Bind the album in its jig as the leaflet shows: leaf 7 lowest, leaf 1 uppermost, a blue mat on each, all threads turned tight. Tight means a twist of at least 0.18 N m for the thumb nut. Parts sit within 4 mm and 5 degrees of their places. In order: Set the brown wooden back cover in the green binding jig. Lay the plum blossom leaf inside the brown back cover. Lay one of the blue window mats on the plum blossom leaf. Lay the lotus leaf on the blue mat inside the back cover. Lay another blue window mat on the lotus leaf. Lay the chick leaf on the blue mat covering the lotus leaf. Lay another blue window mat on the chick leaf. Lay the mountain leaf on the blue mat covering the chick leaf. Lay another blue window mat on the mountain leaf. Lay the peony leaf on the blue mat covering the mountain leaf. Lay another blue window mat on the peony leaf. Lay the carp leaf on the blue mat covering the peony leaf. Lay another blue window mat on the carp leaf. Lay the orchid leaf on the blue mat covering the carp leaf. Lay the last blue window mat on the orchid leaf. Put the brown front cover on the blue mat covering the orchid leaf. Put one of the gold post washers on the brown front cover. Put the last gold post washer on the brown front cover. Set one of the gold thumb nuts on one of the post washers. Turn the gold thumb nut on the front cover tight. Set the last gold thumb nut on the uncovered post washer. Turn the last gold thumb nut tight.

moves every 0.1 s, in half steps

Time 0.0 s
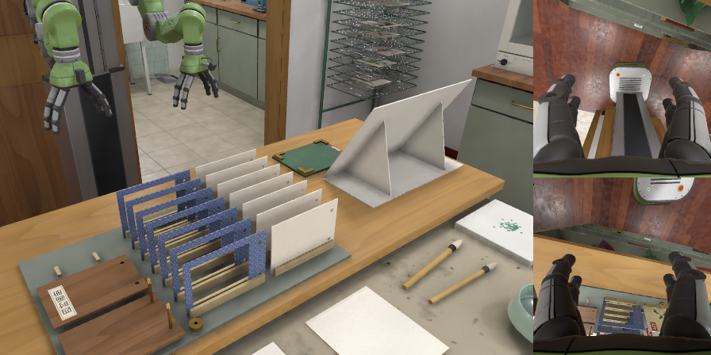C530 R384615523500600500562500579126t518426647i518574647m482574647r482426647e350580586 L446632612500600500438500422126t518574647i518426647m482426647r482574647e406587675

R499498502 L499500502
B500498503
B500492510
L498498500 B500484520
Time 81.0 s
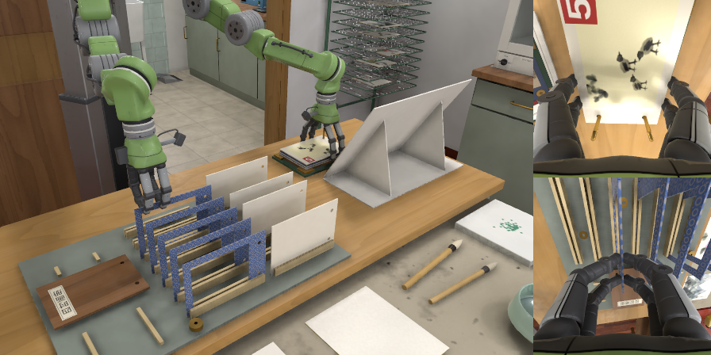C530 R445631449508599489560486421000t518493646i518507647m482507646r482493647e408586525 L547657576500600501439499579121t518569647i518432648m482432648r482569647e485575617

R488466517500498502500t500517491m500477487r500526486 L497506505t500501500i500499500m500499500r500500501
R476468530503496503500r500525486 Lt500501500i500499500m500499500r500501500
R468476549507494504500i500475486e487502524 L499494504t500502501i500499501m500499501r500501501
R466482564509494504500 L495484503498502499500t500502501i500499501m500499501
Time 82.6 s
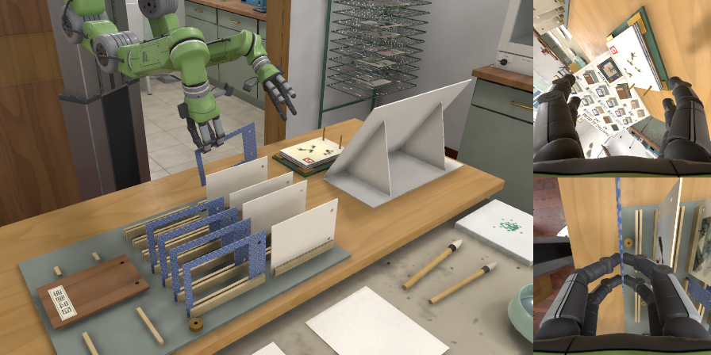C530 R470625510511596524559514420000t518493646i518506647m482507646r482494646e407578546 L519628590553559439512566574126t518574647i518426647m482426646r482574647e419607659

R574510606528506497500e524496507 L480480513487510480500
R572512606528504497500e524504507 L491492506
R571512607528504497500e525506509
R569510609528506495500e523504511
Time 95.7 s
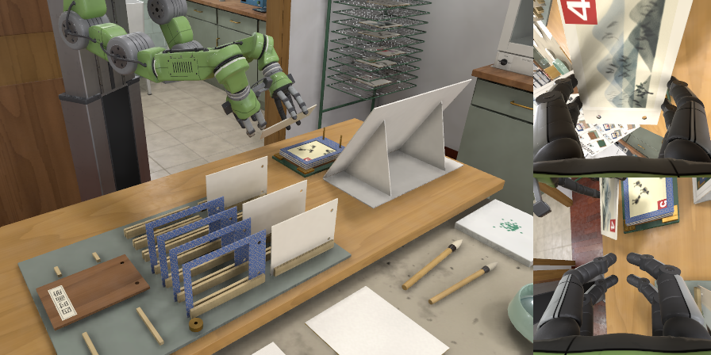C530 R492626540519582554554537424013t518485647i518514647m482515647r482486646e415579548 L527636580544577454488556582119t519568648i518433647m482433647r482568648e434607651

R448494377474496504500 L534516471531472542500
R450492376474496504500e503494469 L534516471531472542500
R450494378472496505500 L535516473533472544500
R449494379472496505500 L535518473531472542500
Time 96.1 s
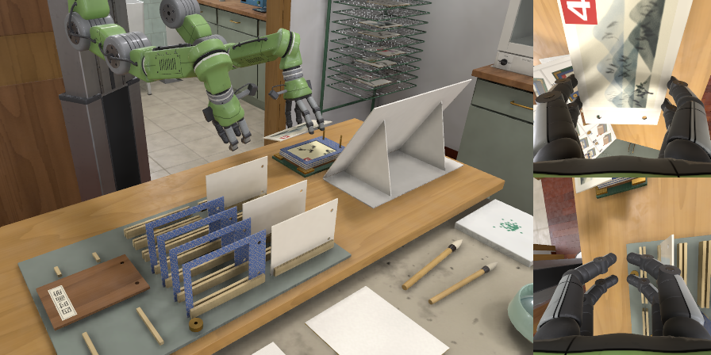C530 R482625514516591538555524420013t518485647i518514647m482515647r482486646e415578542 L534641575523595480458528586119t519568648i518433647m482433647r482568648e456598634

R449494379474496504500 L533516474528472541500
R450496378474496504500 L527516477527476537500
R450496378472496505500 L521510485521482526500
R449498379472496505500 L511506493512490516500
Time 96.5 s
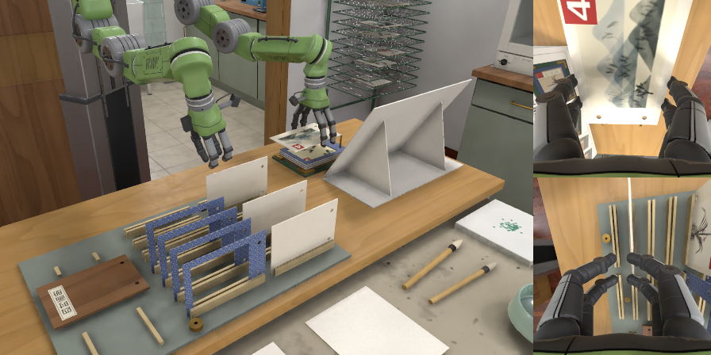C530 R472625487513597522557511418013t518485647i518515647m482515647r482486646e415577534 L540645571502600499441502581119t519568648i518433647m482433647r482568648e475582619

R449500381472496503500e503518454 L502500500504496507500e519476485
R449500381472496503500 L499496502500498502500
R449502381474498502500
R451500380474498502500
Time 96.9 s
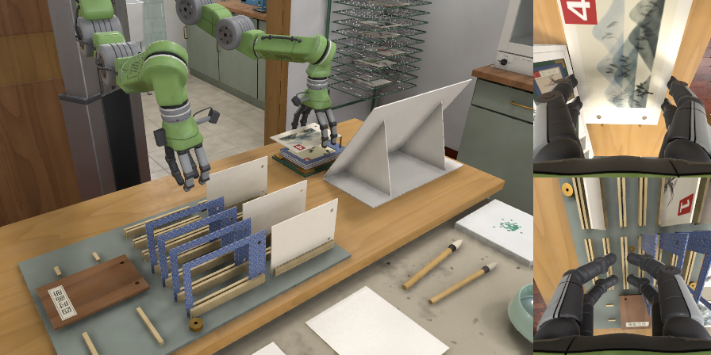C530 R461626461511599505558498419013t518485647i518515647m482515647r482486646e415579524 L540644571500600500440500580119t519568648i518433647m482433647r482568648e477579617

R454504384474496504500
R458502393474496504500
R468500419480498503500
R478498450486498501500
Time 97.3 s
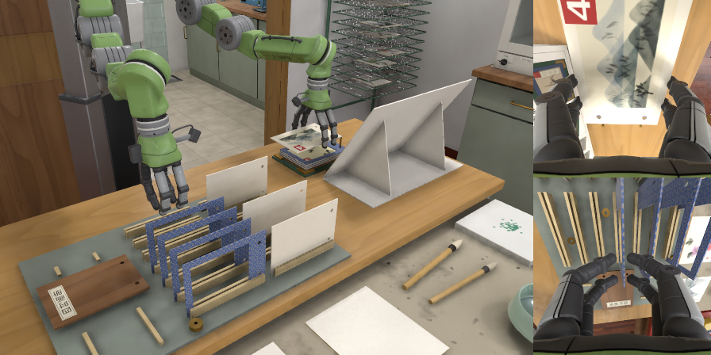C530 R454627441509599492560488421014t518485647i518515647m482515647r482486646e414579515 L540645570500600500440500580119t519568648i518433647m482433647r482568648e478579617

R489498478490498500500
hold
hold
hold
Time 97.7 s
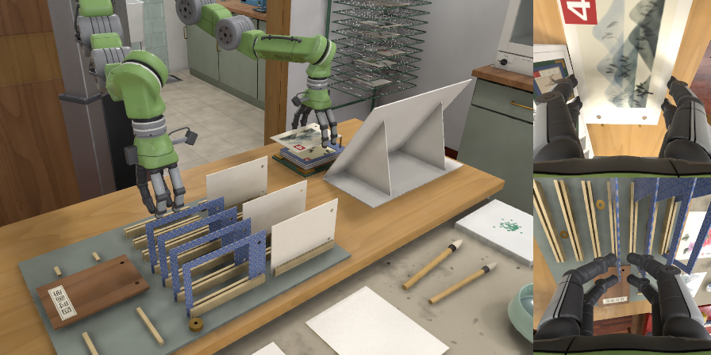C530 R453627439509599489561486422014t518485647i518515647m482515647r482486646e414580514 L540644571500600500440500580119t519568648i518433647m482433647r482568648e477579617

hold
hold
hold
R499496504
hold
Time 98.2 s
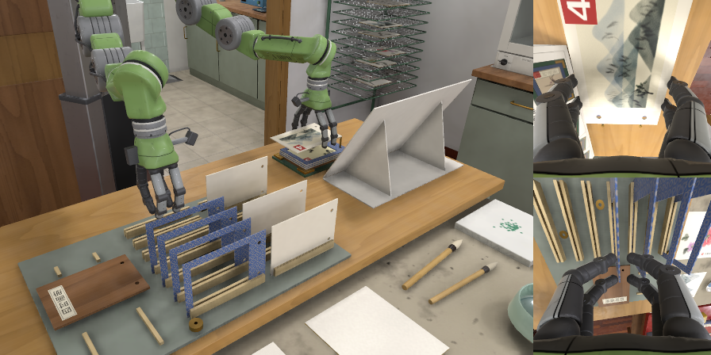C530 R453627439509599489561486422014t518485647i518515647m482515647r482486646e414580514 L540645570500600500440500580119t519568648i518433647m482433647r482568648e477579617

hold
hold
R499508504 L506498509
R497518507502502501500 L516500517499500502500
R497526507 L529500526
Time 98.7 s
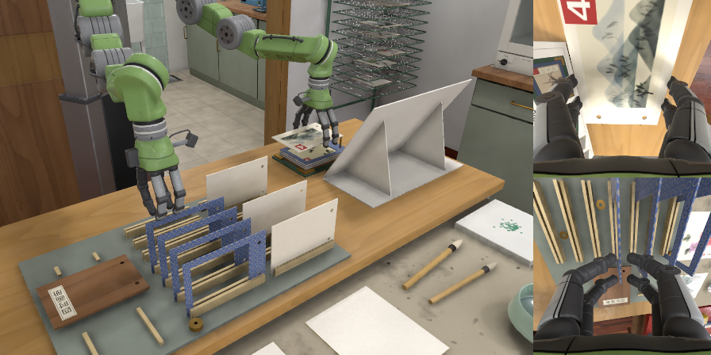C530 R453629439508599489560486422014t518485647i518515647m482515647r482486646e414580515 L541645572500600500440500580119t519568648i518433647m482433647r482568648e479579618

R499526504t500503500i500497500m500497500r500502501 L536502532497500503500
R499522504t500505500i500495500m500495500r500504501 L529506526
R499512502t500505500i500495500m500495500r500505500 L514510517
Rt500505500i500495500m500494500r500506500 L502522508500500500500
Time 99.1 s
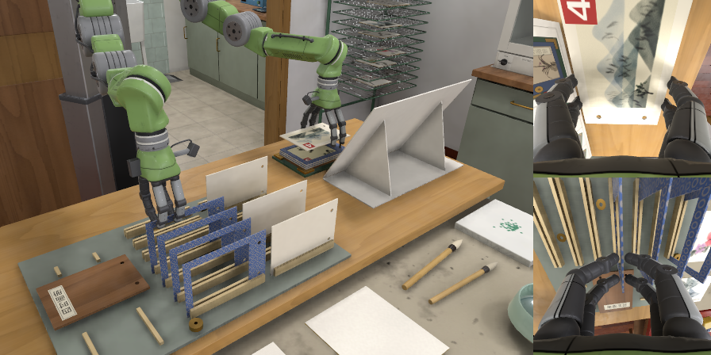C530 R453633440508599490560487421005t518490647i518511647m482511647r482489647e414582515 L547646576498600499440500580119t519568648i518433647m482433647r482568648e483577619

Rt500505500i500495500m500494500r500506500 L499530504
R497498503t500505500i500495500m500495500r500506500 L497538503
Rt500505497i500491496m500491496r500508496 L499540502
R499494504t500511493i500482490m500482489r500517490 L499532502
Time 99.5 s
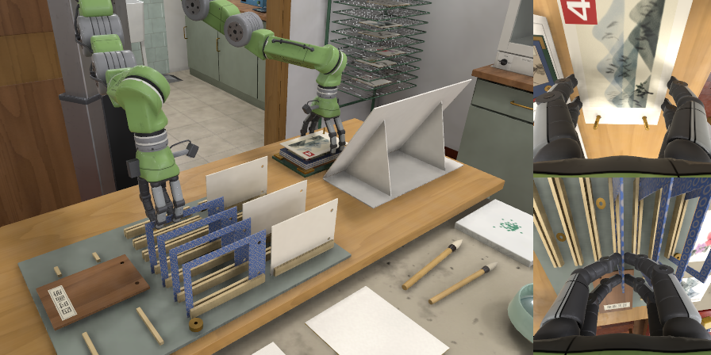C530 R453633440508599490560487421000t518493647i518508648m482508648r482493648e413582515 L547654576498600499440500580119t519568648i518433647m482433647r482568648e484577618

R499486504t500516490i500475485m500475484r500523485 L499518502t500486503i500522504m500521504r500478504
R496472507i500477487m500477487r500523487e502500500 Lt500495501i500507502m500507502r500492502e503496497
R489464513500498500500t500515492i500478487 Lt500501500i500499500m500499500r500500501
R474466529500496502500r500522488 Lt500501500i500499500m500499500r500501500
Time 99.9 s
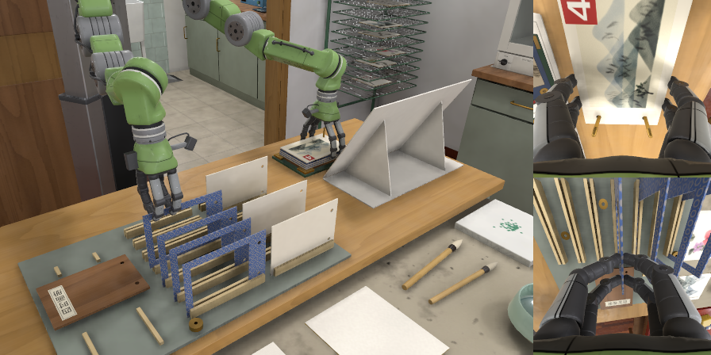C530 R452629441508599489561487422000t518493646i518507646m482506646r482493646e413582515 L547656576499600499440500580122t519570647i518431647m482431647r482570647e485576618

R459472545503492503500 Lt500501500i500499500m500499500
R451480555505492505500 L497492505t500502501i500499501m500499501r500501501
R450484557505492505500 L493480506498502499500i500498501m500498501
R458490555505492505500 L484468510491506490500
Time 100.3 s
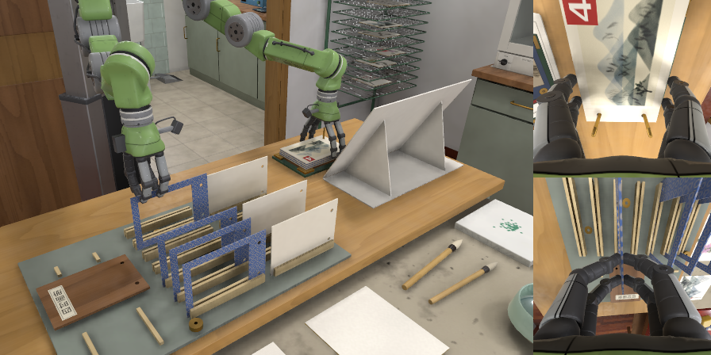C530 R443625450506599492565490425000t518493646i518506646m482506646r482493646e408584523 L547655576498600498440500580126t519572648i518429647m482428647r482572648e484577619

R469492551505494503500 L471458517485512479500t500501499i500498500m500499500r500501500e425576549
R481492548504496501500 L457454525480518468500m500499500r500501499e396594566
R490494545506496501500 L447454529475524463500m500499499r500502499e386588574
R501494547506498499500e496502526 L442456532471526457500t500501499m500499499
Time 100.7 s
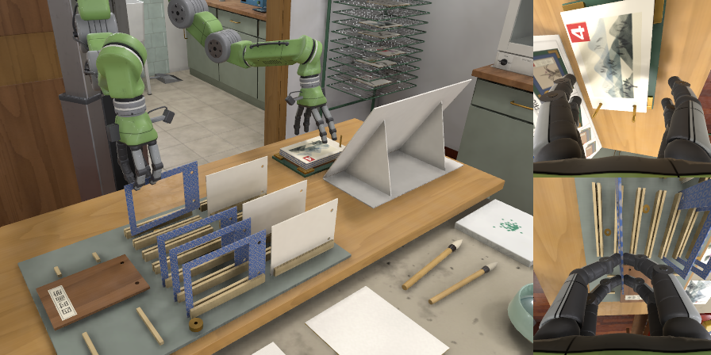C530 R438623460505600495568493427000t518493646i518506646m482506646r482493646e405585530 L540646580518597484453523585126t519573647i518427647m482427647r482573647e464595632

R512494549505500497500e498504527 L440454533469528454500
R523496554505500497500e498502527 L438452535468530450500
R532494558505502497500 L437450536467532448500m500499500
R544496566507504494500 L438454535468530450500
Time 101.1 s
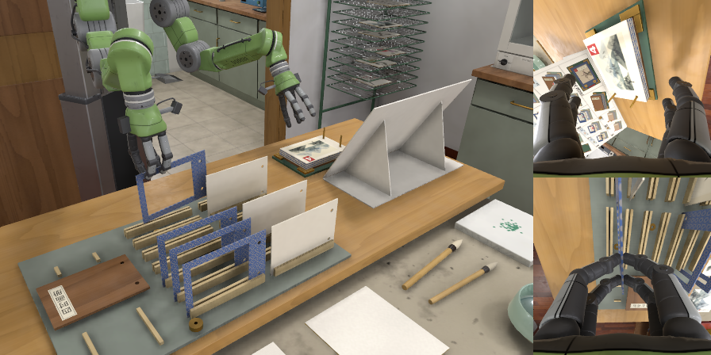C530 R443623471508600498567494426000t518493646i518506646m482506646r482493646e404585536 L528636586543580457484553583126t519574646i518426647m482426647r482574647e437607650

R554494573510504491500 L440454535468528452500
R565498583515506492500 L452462530474524459500
R571498592517506492500 L468472520480516470500
R577502599521506495500e509486522 L484484512488508484500
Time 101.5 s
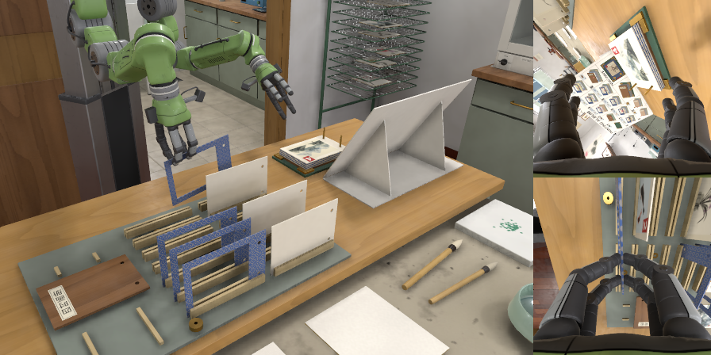C530 R456622488513599506564497423000t518493646i518506646m482506646r482493646e404583543 L518628591553556437515567572126t519574646i518426647m482426647r482574647e416609660

R578504605528506495500e516488515
R577508607531506499500
R575510610533506498500 L498500500500500498500
R574510612533506500500
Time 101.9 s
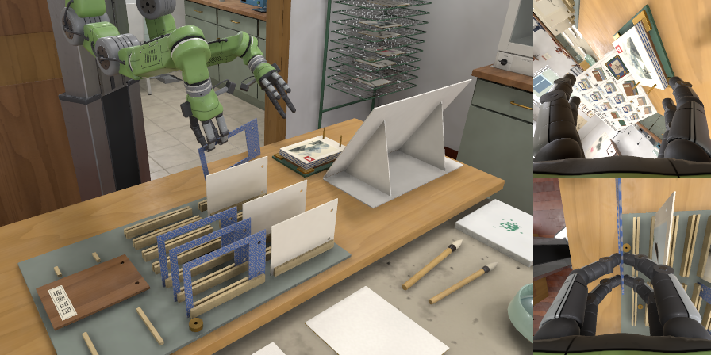C530 R472624510514596525561512421000t518493646i518506646m482506646r482493646e408580546 L518627591554553435517569571126t519574646i518426647m482426647r482574647e414607660

R570512615533506500500
R569512615533506498500e523502509
R567514616532508496500e521512511
R565514616532508496500e520516514 Le502502500
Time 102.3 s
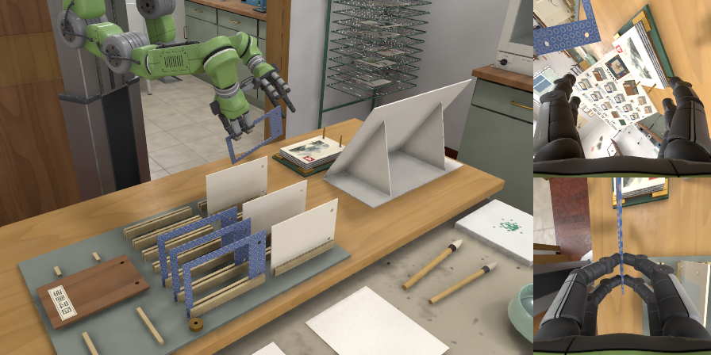C530 R487626535515588545557530423000t518493646i518506646m482506646r482493646e413579548 L518627591554553435518569571126t519574646i518426647m482426647r482574647e414608660

R563514619530508497500e520516514
R559514618530508497500e516518517 Le502500500
R552514615528508495500e512522518 Le500498500
R541510593521508495500
